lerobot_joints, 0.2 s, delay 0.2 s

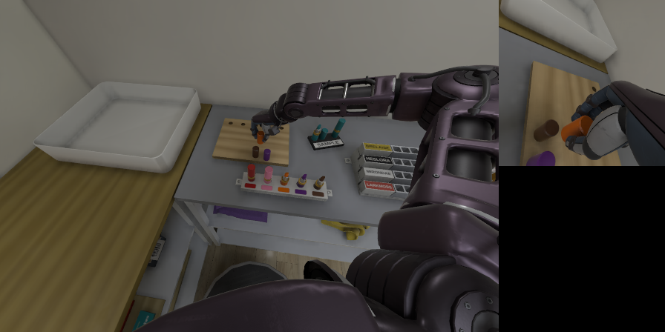R joints 104 54 -119 108 73 -37 31, 523 -160 100, 1 0 -100, 84 54 0, 16, tips 13 23 104, 20 52 105, 5 53 105, -8 33 49, -18 33 45. Torso joints 615. Head -14 54. Camera 122 -20 526, 56 -14 -81, -25 -97 0
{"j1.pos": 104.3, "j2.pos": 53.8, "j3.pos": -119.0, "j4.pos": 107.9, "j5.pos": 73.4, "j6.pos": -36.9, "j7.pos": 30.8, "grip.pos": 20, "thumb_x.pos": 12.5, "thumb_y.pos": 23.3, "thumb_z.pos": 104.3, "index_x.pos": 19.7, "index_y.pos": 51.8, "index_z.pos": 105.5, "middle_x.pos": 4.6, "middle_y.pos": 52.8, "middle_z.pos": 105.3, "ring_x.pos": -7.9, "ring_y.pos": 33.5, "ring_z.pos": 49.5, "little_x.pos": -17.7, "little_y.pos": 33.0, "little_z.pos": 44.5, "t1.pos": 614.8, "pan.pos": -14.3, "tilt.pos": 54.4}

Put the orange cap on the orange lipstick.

{"j1.pos": 110.3, "j2.pos": 71.7, "j3.pos": -120.0, "j4.pos": 130.1, "j5.pos": 67.3, "j6.pos": -45.4, "j7.pos": 34.7, "grip.pos": 2, "thumb_x.pos": 14.7, "thumb_y.pos": 39.9, "thumb_z.pos": 99.2, "index_x.pos": 18.2, "index_y.pos": 43.0, "index_z.pos": 102.5, "middle_x.pos": 4.5, "middle_y.pos": 44.3, "middle_z.pos": 101.5, "ring_x.pos": -8.0, "ring_y.pos": 34.0, "ring_z.pos": 48.5, "little_x.pos": -17.7, "little_y.pos": 34.0, "little_z.pos": 43.2, "t1.pos": 613.9, "pan.pos": -14.3, "tilt.pos": 54.4}
